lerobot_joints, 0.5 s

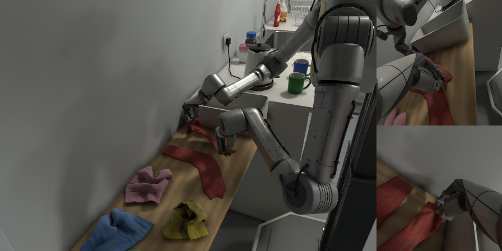R joints 31 22 -61 93 2 -76 74, 611 -58 88, 0 0 -100, 100 -7 0, 0, tips 19 49 132, 23 62 136, 6 58 134, -11 55 131. L joints -1 31 -43 127 26 -66 -7, 392 104 88, 0 0 -100, -52 86 0, 0, tips 18 -49 132, 30 -59 136, 7 -58 135, -11 -52 132. Torso joints 926. Camera 139 1014 818, 35 -77 -54, -92 -38 -6
{"right_j1.pos": 31.4, "right_j2.pos": 21.8, "right_j3.pos": -61.3, "right_j4.pos": 92.9, "right_j5.pos": 1.9, "right_j6.pos": -75.9, "right_j7.pos": 74.5, "right_grip.pos": 0, "right_thumb_x.pos": 18.5, "right_thumb_y.pos": 48.9, "right_thumb_z.pos": 131.5, "right_index_x.pos": 22.6, "right_index_y.pos": 61.9, "right_index_z.pos": 135.6, "right_middle_x.pos": 6.2, "right_middle_y.pos": 58.0, "right_middle_z.pos": 134.3, "right_ring_x.pos": -10.9, "right_ring_y.pos": 54.8, "right_ring_z.pos": 131.4, "left_j1.pos": -1.2, "left_j2.pos": 31.1, "left_j3.pos": -42.8, "left_j4.pos": 126.7, "left_j5.pos": 26.4, "left_j6.pos": -65.8, "left_j7.pos": -7.1, "left_grip.pos": 0, "left_thumb_x.pos": 18.5, "left_thumb_y.pos": -49.2, "left_thumb_z.pos": 132.1, "left_index_x.pos": 29.6, "left_index_y.pos": -58.6, "left_index_z.pos": 135.9, "left_middle_x.pos": 6.6, "left_middle_y.pos": -58.1, "left_middle_z.pos": 135.4, "left_ring_x.pos": -10.9, "left_ring_y.pos": -51.8, "left_ring_z.pos": 131.5, "t1.pos": 925.8}

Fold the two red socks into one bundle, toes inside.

{"right_j1.pos": 33.1, "right_j2.pos": 18.3, "right_j3.pos": -61.4, "right_j4.pos": 92.3, "right_j5.pos": 1.7, "right_j6.pos": -79.3, "right_j7.pos": 74.5, "right_grip.pos": 0, "right_thumb_x.pos": 20.5, "right_thumb_y.pos": 73.8, "right_thumb_z.pos": 118.5, "right_index_x.pos": 21.3, "right_index_y.pos": 40.9, "right_index_z.pos": 126.6, "right_middle_x.pos": 5.9, "right_middle_y.pos": 50.8, "right_middle_z.pos": 130.9, "right_ring_x.pos": -11.0, "right_ring_y.pos": 54.7, "right_ring_z.pos": 131.4, "left_j1.pos": -2.0, "left_j2.pos": 36.0, "left_j3.pos": -39.7, "left_j4.pos": 130.0, "left_j5.pos": 30.9, "left_j6.pos": -65.6, "left_j7.pos": -7.6, "left_grip.pos": 0, "left_thumb_x.pos": 21.5, "left_thumb_y.pos": -74.8, "left_thumb_z.pos": 118.8, "left_index_x.pos": 21.0, "left_index_y.pos": -39.1, "left_index_z.pos": 127.0, "left_middle_x.pos": 5.6, "left_middle_y.pos": -47.0, "left_middle_z.pos": 130.4, "left_ring_x.pos": -11.0, "left_ring_y.pos": -51.7, "left_ring_z.pos": 131.5, "t1.pos": 925.8}
